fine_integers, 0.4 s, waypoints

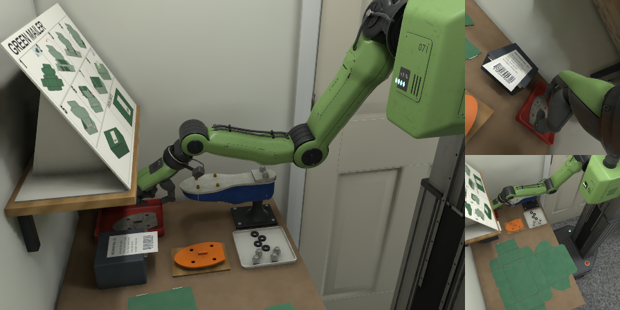R 598 -274 890, 1 -24 -97, 100 2 1, 18, tips 17 23 107, 17 70 108, 7 44 74, -10 40 66. Base. Camera 598 630 1494, -20 -86 -46, -98 22 0
59828,-27399,88967,20740,21066,-2445,1838,1686,2336,10654,1687,6993,10804,669,4356,7361,-982,4040,6612,0,0,0

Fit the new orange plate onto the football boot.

53710,-20356,88860,23056,20971,-465,1852,1618,2320,10648,1685,6997,10799,670,4356,7371,-980,4040,6621,-2,0,1
